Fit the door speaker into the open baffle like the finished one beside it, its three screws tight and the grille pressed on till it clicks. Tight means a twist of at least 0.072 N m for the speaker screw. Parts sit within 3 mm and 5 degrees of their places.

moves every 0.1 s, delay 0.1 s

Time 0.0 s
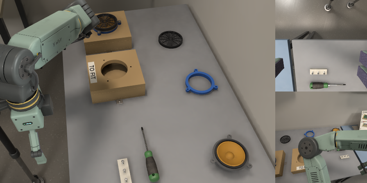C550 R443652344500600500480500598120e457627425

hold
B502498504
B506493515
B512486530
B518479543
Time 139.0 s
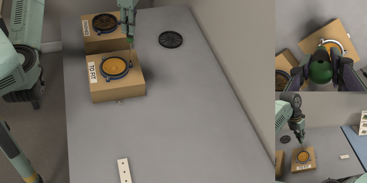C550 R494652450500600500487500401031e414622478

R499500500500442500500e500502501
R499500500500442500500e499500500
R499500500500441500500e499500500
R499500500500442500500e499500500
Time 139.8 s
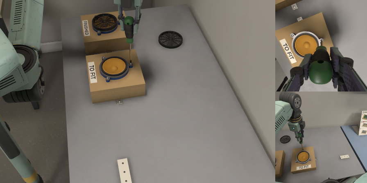C550 R493652450500600500600500505031e413622478

R500503499499466500500
R500505499500491500500
R500503500500522500500e508515509
R501502500500547500500e514522513
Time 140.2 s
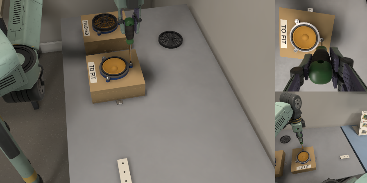C550 R493653450500600500599500510031e413624479

R501502501500557500500
R501502501499559500500e515522511
R501502501499559500500e508513506
R500502501499559500500e502504502
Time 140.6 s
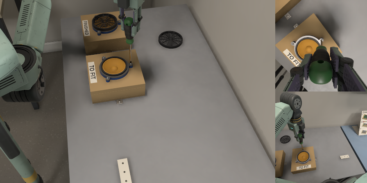C550 R493653450500600500571500430031e419631483

R500502500500558500500e499500500
R501502500500559500500e498498499
R501502500500560501500e501500500
R501502500500559500500e502502501
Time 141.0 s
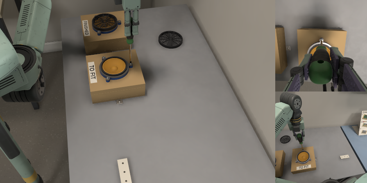C550 R494653450500600500491500400031e419631482

R501502500500559500500e500501500
R501502500500560500500e500500500
R501502499500560500500e500500500
R500502499500560500500e499499500
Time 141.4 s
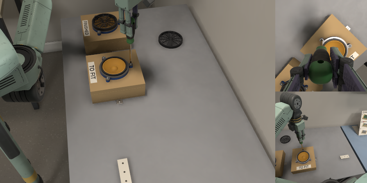C550 R494653450500600500423500436031e419631483

R500502499500559500500e502503501
R500502499500560500500e502504502
R500502500500559500500e500500500
R500502500500559500500e497497499
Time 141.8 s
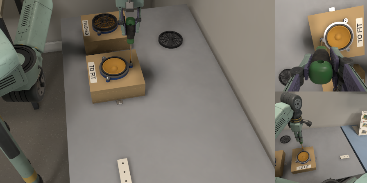C550 R494653450500600500402500519031e419631483

R500502499500560500500e499500500
R500502499500559500500e500502501
R499502500500560500500e499502501
R499502500500557500500e497499500
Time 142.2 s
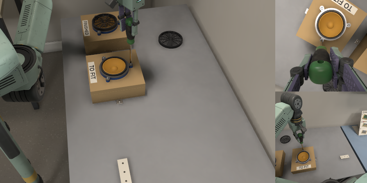C550 R493653449500600500452500588031e419631483

R500502500500536500500
hold
hold
hold
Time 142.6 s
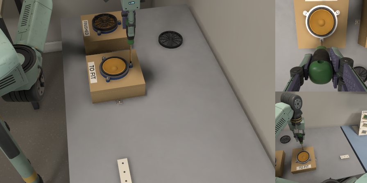C550 R493653449500600500482500598031e419631483

R500498500500497499500
R500495500500489500500
R500495500500470500500e488480490
R501498500500452500500e482472485
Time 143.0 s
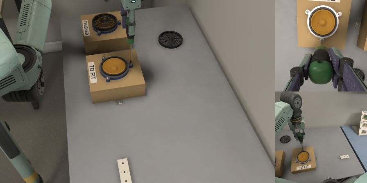C550 R494652449500600500460500592031e417627481

R501499500500445499500e487480489
R501500501500442499500e495493496
R501500501500443500500e500500500
R501500501500443500500e501500500
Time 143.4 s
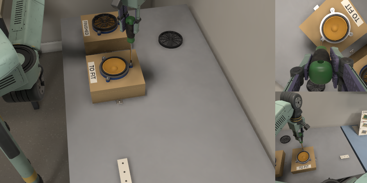C550 R494652450500600500402500519031e414622478

R500500501500443500500e500500500
R500500501500442500500e500501500
R500500501500443500500e501502501
R500500501500442500500e500499500
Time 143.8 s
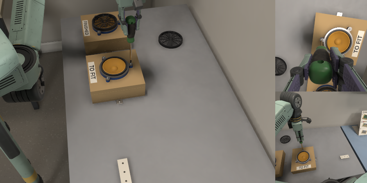C550 R494652450500600500416500446031e414622478

R499500501500443500500e499498499
R499500501500441500500e499499499
R499500501500442500500e499501500
R499499500500443500500e499501501
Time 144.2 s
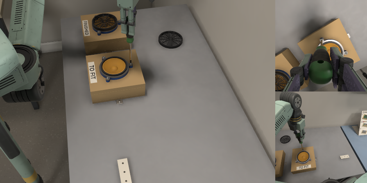C550 R494652451500600500498500400031e414622478

R499499500500441500500e500502501
R499500500500442500500e500502501
R499500500500442500500e498499499
R499500499500442500500e497497499
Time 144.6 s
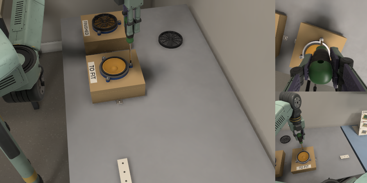C550 R493652451500600500568500427031e413622478

R499500499500442500500e498498499
R499500499500442500500e499500500
R499500499500442500500e500502501
R500500499500447500500e503505503
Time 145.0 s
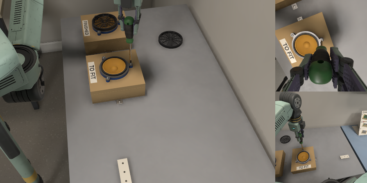C550 R493652450500600500599500515031e413622478

R500503499499466500500e503506504
R500505500499492500500
R500504501500523500500
R501502500500546500500e512519510
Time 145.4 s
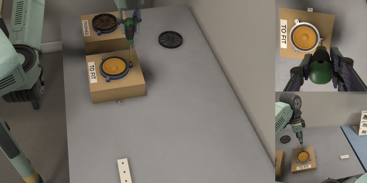C550 R493653450500600500598500520031e414626480

R501502501500557500500
R501502501499559500500e510515507
R501502501499560500500e503506503
R500502500500559500500e500500500
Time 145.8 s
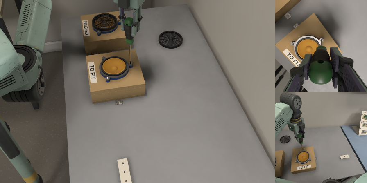C550 R493653450500600500579500438031e419631483

R501502500500560500500e499500500
R501502500500559500500e499500500
R501502500500561500500e501502501
R501502500500559500500e501502501
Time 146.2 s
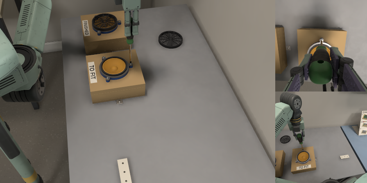C550 R494653450500600501490501401031e419631483

R501502500500560501500e500500500
R501502500500559500500e498497499
R500502499500560500500e501502501
R500502499500560500500e502503501
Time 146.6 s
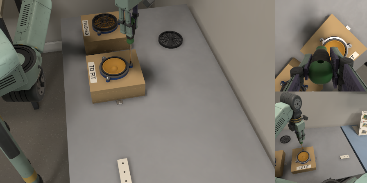C550 R494653450501600500424501435031e419631483

R501502499500560501500e500500500
R500502500500559500500e500500500
R500502499500560500500e499500500
R500502499500561500500e499500500
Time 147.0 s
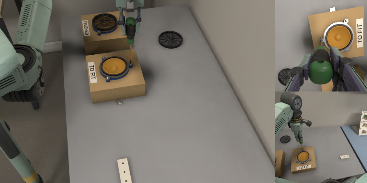C550 R494653450500600500404500529031e419631483

R500502499500559500500e501502501
R499502500500560500500e500503501
R499502500500559500500e498500500
R499502500500555500500e502505502
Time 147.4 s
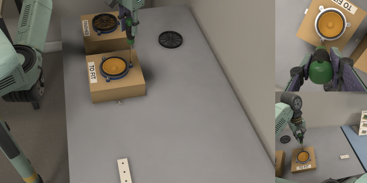C550 R493653450500600500462500593031e419632483

R500502500500536500500
R501502500500512500500
hold
R500502500
